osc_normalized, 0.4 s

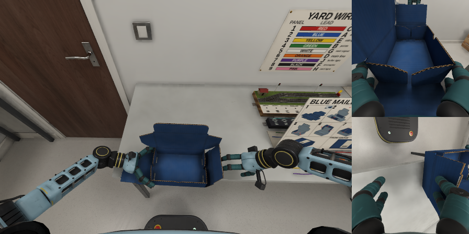R 337 -223 884, 11 45 -89, 4 89 45, 99, tips 18 -58 131, 19 58 131, -19 58 131, -19 -58 131. L 355 96 835, -1 -93 -38, -100 2 0, 112, tips 19 82 121, 19 -84 120, -19 -82 121, -19 80 122. Base. Head 1 53. Camera 126 1 1504, 60 1 -80, 2 -100 0

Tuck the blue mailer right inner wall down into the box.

[-0.001, 0.015, 0.003, 0.000, 0.000, 0.000, -0.79, 0.000, 0.000, 0.000, 0.000, 0.000, 0.000, 0.000, 0.000, 0.000, 0.000, 0.000, 0.000, 0.000, 0.000, 0.000, 0.000, 0.000, 0.000, -1.00, 0.000, 0.000, 0.000, 0.000, 0.000, 0.000, 0.000, 0.000, 0.000, 0.000, 0.000, 0.000, 0.000, 0.000, 0.000, 0.000, 0.000]
